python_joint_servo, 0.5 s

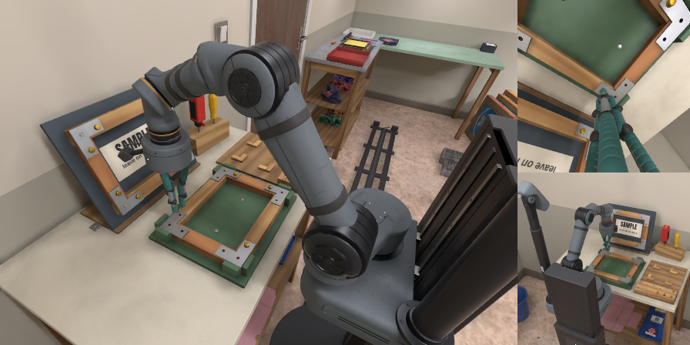R joints -70 74 30 88 -20 73 77, 512 121 71, 0 0 -100, -98 19 0, 11. Torso joints 700. Base. Camera 124 487 582, 32 -72 -62, -89 -46 7
arm.servo_j([-1.217, 1.285, 0.531, 1.529, -0.350, 1.272, 1.340])
arm.gripper.move(0.011)
torso.move(0.700)
base.move(0.000, 0.000, 0.000)

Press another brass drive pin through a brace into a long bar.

arm.servo_j([-1.221, 1.293, 0.536, 1.536, -0.341, 1.254, 1.340])
arm.gripper.move(0.000)
